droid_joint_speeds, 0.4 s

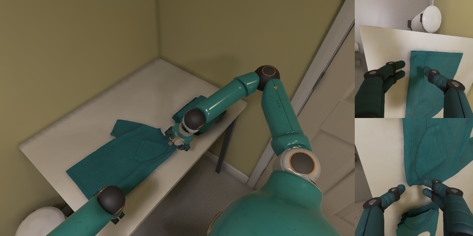R joints 124 72 -91 126 76 -71 80, 506 -152 859, 38 3 -93, 92 8 38, 35, tips 0 -27 146, 12 25 147, -12 26 147. L joints 137 81 -108 134 -106 67 91, 475 208 859, 39 4 -92, 92 9 39, 36, tips 0 27 146, 12 -26 147, -12 -26 147. Torso joints 361. Base. Camera 110 239 1646, 46 -47 -75, -71 -70 1

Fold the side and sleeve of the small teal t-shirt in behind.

[0.11, -0.31, 0.11, -1.00, 0.92, -0.37, -0.86, 0.69, 0.000, -0.003, 0.000, 0.000, 0.004, 0.000, 0.000, 0.003, 0.000, 0.10, -0.21, 0.08, -0.93, 1.11, 0.21, -1.02, 0.68, 0.000, 0.003, 0.000, 0.000, -0.002, 0.000, 0.000, -0.006, 0.000, -0.001, 0.000, 0.000, 0.000]
